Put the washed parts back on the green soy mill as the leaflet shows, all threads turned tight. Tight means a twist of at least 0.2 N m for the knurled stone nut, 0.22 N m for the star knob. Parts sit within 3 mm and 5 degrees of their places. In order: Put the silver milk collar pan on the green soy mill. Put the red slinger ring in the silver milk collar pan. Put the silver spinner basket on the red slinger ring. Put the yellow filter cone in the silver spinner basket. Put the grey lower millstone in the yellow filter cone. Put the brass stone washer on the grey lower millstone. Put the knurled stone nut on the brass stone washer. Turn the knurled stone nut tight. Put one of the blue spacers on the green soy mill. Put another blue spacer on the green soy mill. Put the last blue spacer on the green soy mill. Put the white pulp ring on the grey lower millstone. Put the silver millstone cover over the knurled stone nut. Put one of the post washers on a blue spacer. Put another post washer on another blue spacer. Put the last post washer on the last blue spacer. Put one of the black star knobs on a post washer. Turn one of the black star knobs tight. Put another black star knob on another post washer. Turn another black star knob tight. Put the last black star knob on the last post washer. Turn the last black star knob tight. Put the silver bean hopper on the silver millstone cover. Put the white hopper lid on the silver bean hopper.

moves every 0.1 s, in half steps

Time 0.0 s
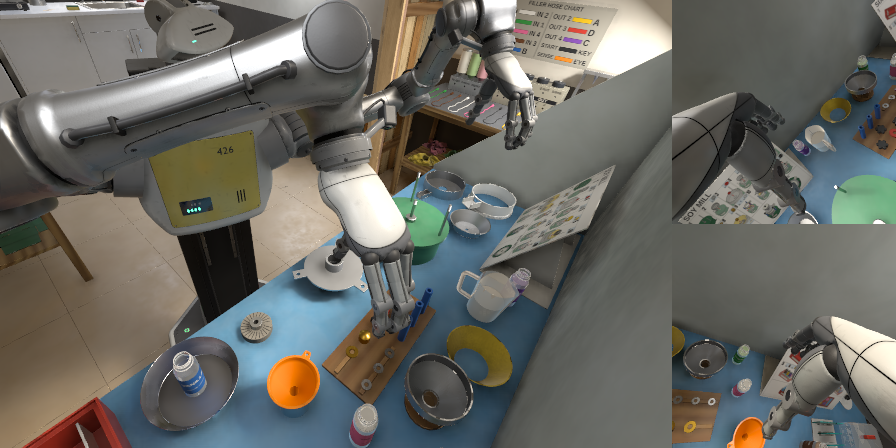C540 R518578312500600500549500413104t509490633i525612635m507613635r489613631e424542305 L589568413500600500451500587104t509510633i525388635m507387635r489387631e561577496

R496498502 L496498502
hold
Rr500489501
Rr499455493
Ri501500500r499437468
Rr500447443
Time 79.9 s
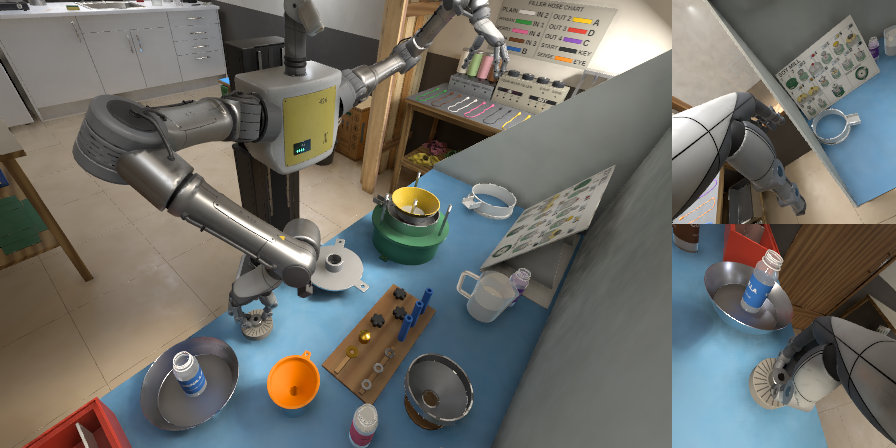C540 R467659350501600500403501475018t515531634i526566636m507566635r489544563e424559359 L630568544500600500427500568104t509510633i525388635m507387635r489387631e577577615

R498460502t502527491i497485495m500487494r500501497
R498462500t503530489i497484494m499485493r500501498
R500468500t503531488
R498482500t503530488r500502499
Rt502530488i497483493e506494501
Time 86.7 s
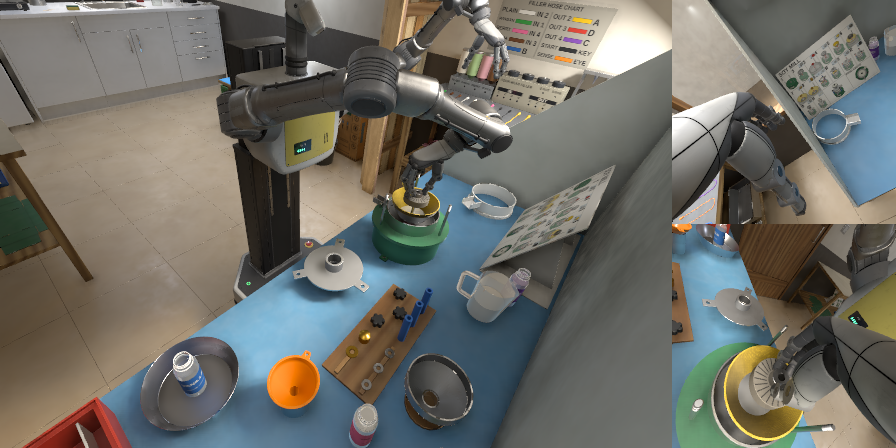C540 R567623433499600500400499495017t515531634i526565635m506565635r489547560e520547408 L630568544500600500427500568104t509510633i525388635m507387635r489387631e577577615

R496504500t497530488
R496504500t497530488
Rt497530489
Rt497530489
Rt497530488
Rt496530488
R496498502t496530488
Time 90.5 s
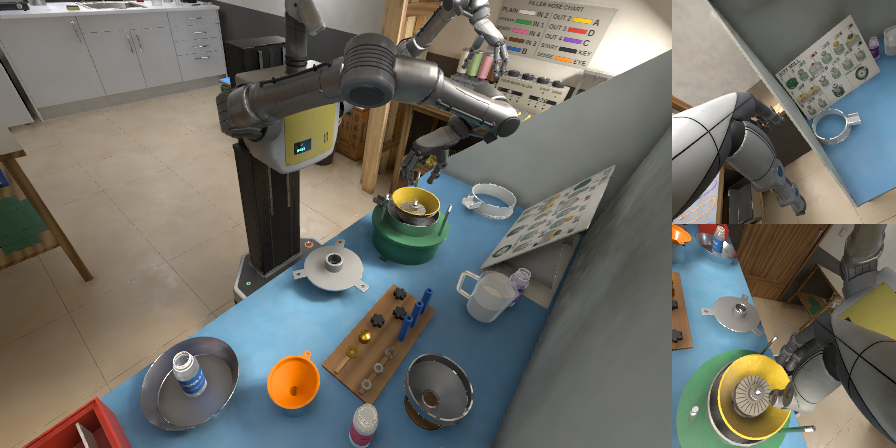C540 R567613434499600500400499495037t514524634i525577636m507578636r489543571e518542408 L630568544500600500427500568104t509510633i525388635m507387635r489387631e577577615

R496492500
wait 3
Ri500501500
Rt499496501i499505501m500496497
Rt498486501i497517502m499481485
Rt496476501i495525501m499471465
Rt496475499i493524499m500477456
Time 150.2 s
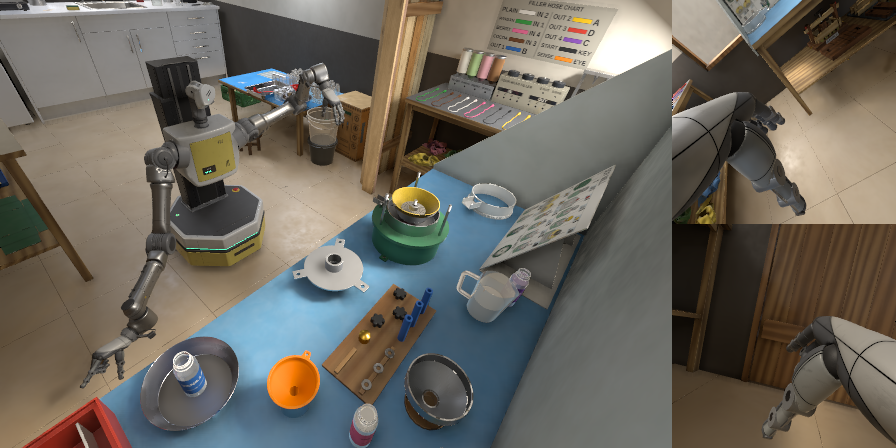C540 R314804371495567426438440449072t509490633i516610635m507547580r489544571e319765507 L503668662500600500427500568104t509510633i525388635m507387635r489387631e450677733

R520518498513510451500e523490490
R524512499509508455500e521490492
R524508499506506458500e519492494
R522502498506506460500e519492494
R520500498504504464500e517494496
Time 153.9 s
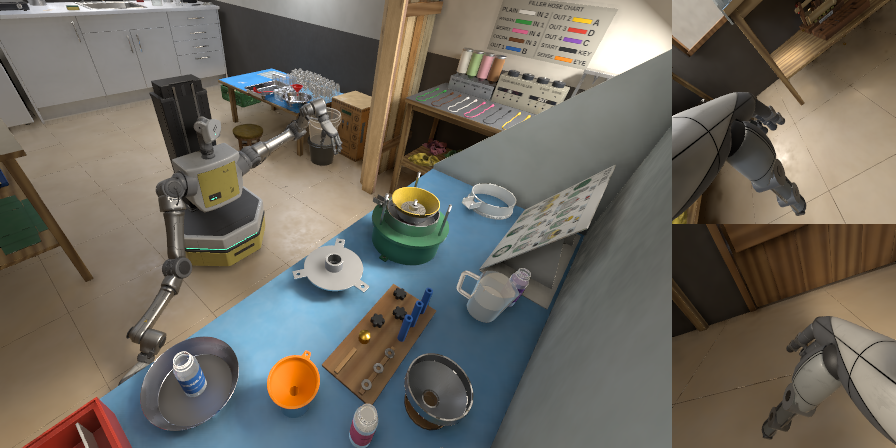C540 R328849370536562430411500454072t509490633i516610635m507547580r489544571e328803504 L503712662500600500427500568104t509510633i525388635m507387635r489387631e450721733

R500534500e502540500 L498532502e500536498
R500524500e504542502 L500526502e502530496
R500514500e502526502 L498514500e502518496
Re500508500
hold
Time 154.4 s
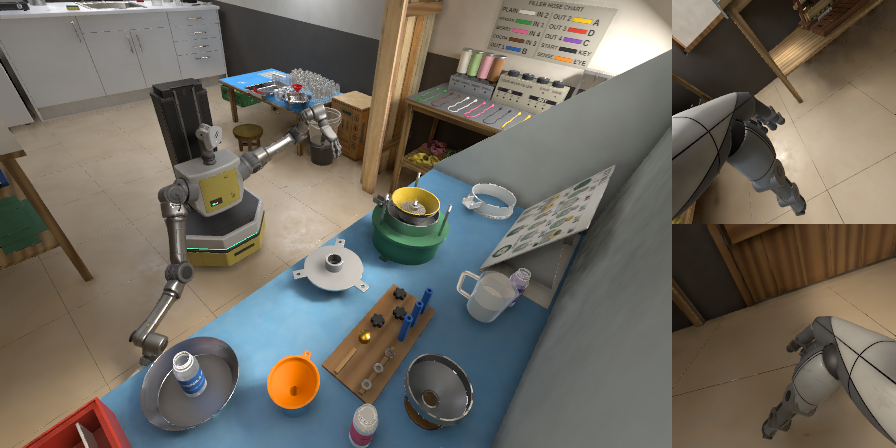C540 R328855370536562430411500454072t509490633i516610635m507547580r489544571e329811504 L503718662500600500427500568104t509510633i525388635m507387635r489387631e450727733

hold
hold
B500500504
B499499514
R500498500 B499498526
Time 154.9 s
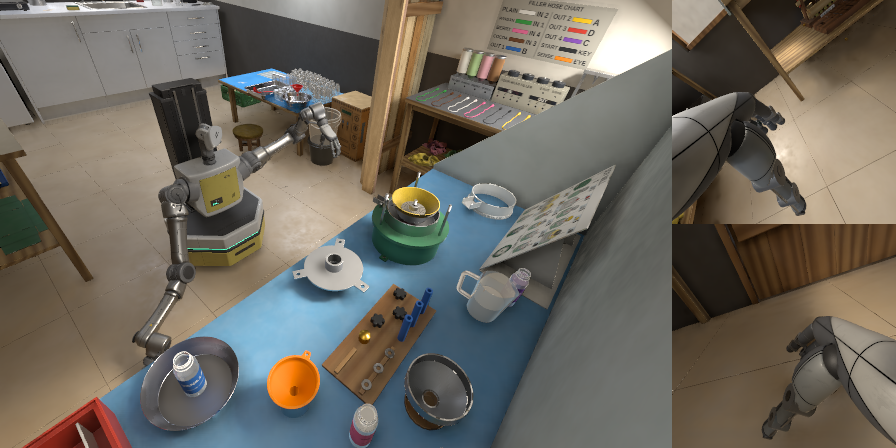C540 R335855370538562431412500452072t509490633i516610635m507547580r489544571e331811504 L501718667500600500425500566104t509510633i525388635m507387635r489387631e448727735

B499497536
B498496546
B497495555
B497495563
B498494569
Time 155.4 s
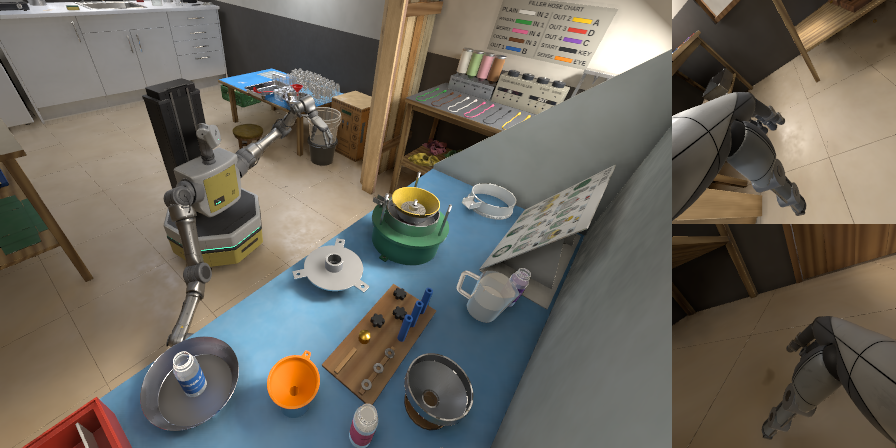C540 R383855373551562440424500435072t509490633i516610635m507547580r489544571e351811504 L487718697500600500413500549104t509510633i525388635m507387635r489387631e423727752

B498494574
B497494577
B497494578
B497493577
L500498500 B497493575
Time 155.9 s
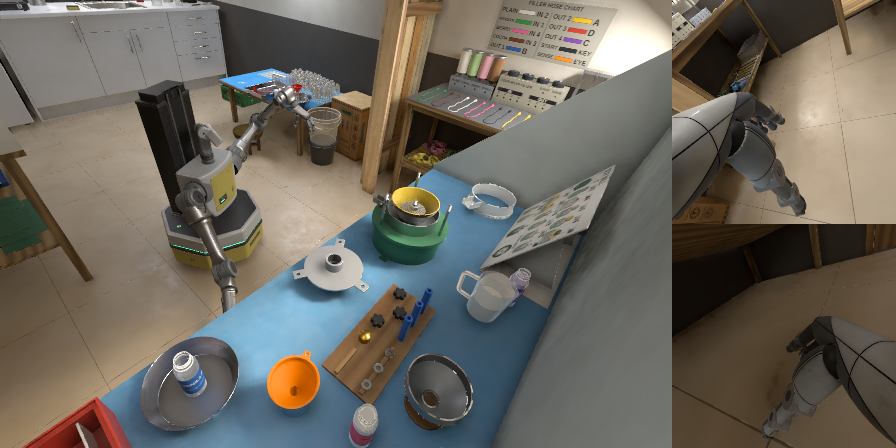C540 R451855395566562457446500416072t509490633i516610635m507547580r489544571e382811511 L457718735500600500402500522104t509510633i525388635m507387635r489387631e380727769

B497494571
B497495565
B498496558
B498496550
B499497540
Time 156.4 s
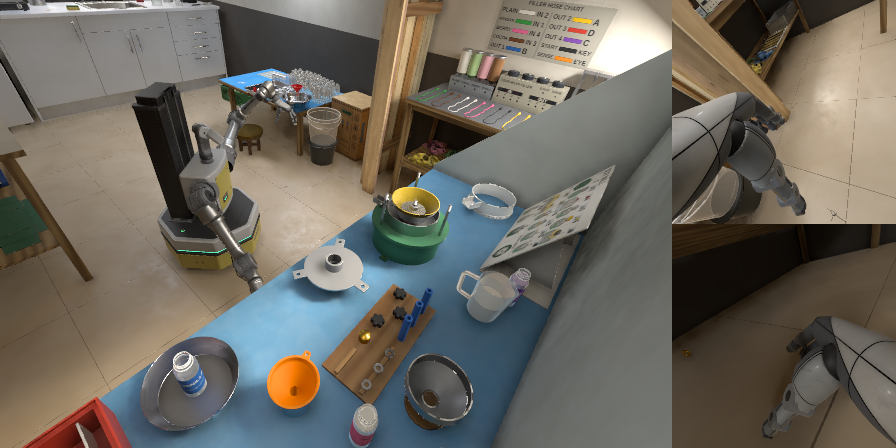C540 R497855424574562473466500406072t509490633i516610635m507547580r489544571e405811523 L427718758500600500400500500104t509510633i525388635m507387635r489387631e343727774

B499497529
B499498517
B499500507
hold
hold
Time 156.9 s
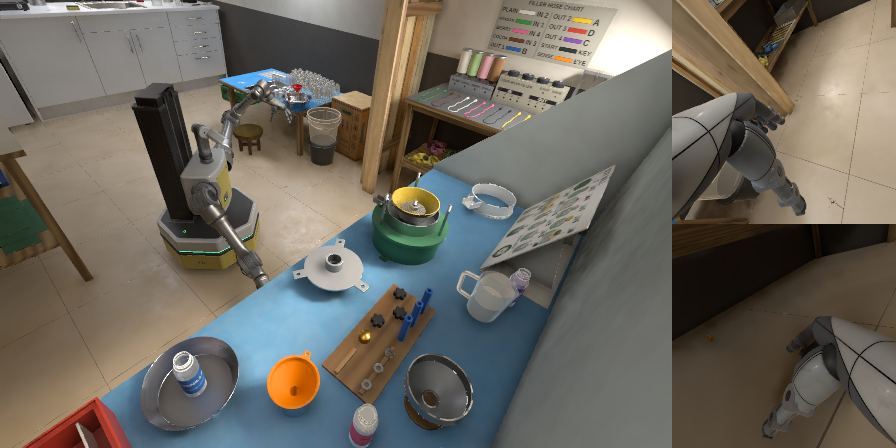C540 R505855432575562476470500405072t509490633i516610635m507547580r489544571e410811527 L420718762500600500400500495104t509510633i525388635m507387635r489387631e333727774

hold
hold
B502495501
B505486503
B508476505
B511467506
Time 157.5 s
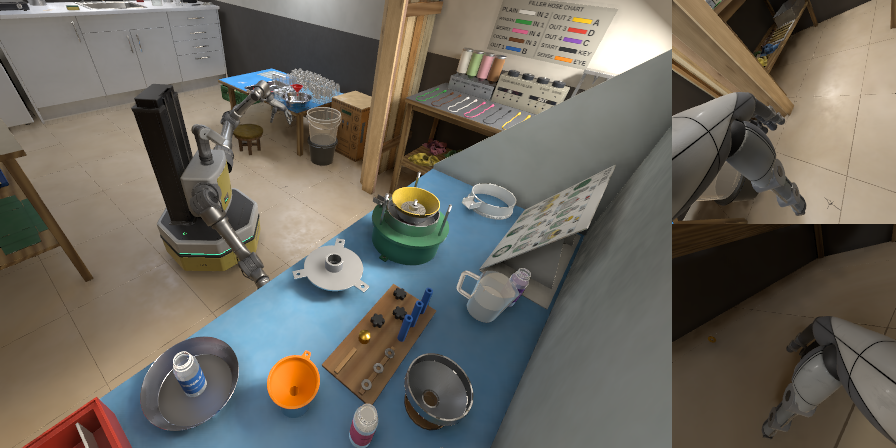C540 R509855428575562477471500404072t509490633i516610635m507547580r489544571e413811522 L421718757500600500400500495104t509510633i525388635m507387635r489387631e334727768

B514459508
B517452509
B519446510
B520441511
B521438512
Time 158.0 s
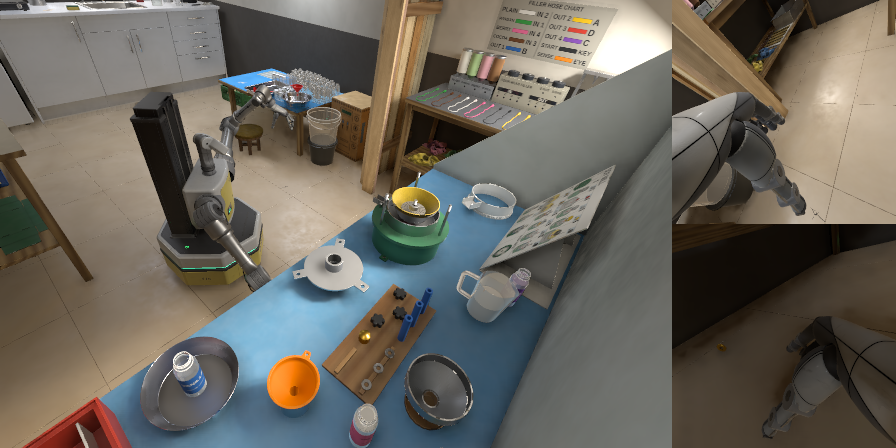C540 R526855408576562479474500403072t509490633i516610635m507547580r489544571e427811499 L427718734500600500400500491104t509510633i525388635m507387635r489387631e339727742

B522437513
B523436513
B523436512
B522439512
B520443511
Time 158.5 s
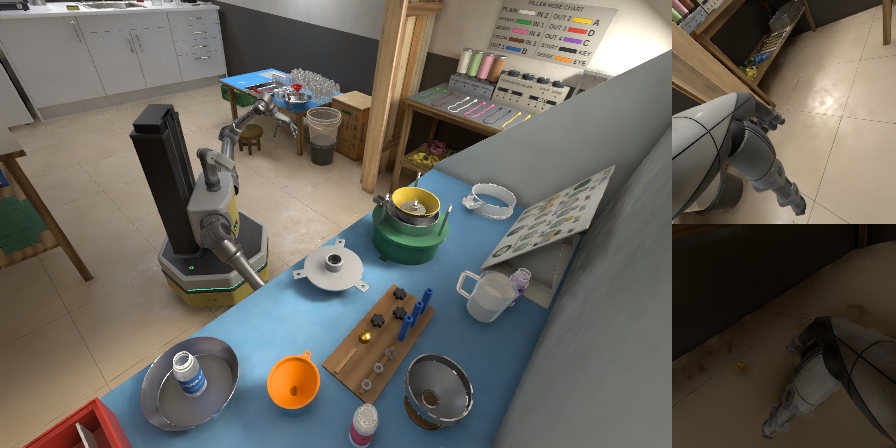C540 R550855383577562483479500402072t509490633i516610635m507547580r489544571e447811469 L436718704500600500401500486104t509510633i525388635m507387635r489387631e348727708

B518448510
B516454509
B513461508
B510470506
B508478504
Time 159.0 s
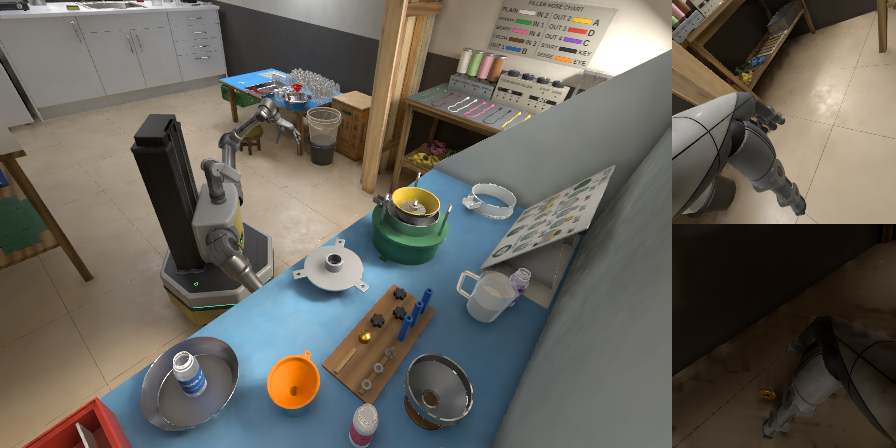C540 R567855367577562486482500402072t509490633i516610635m507547580r489544571e461811450 L442718684500600500401500483104t509510633i525388635m507387635r489387631e354727686

B505488502
hold
hold
hold
hold
